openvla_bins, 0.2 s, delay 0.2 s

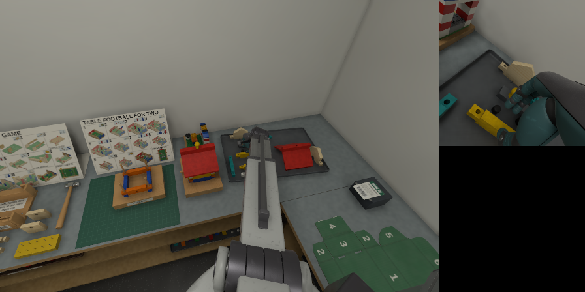R 151 12 1145, 0 69 72, -14 -72 68, 32, tips 15 24 122, 23 71 123, 6 71 123, -8 31 78, -18 32 70. Base. Head -36 46. Camera 912, 0 -69 -72

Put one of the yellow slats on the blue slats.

129 137 140 128 128 128 74 128 130 128 128 124 128 128 125 128 128 128 128 128 128 128 128 128 128 128 128
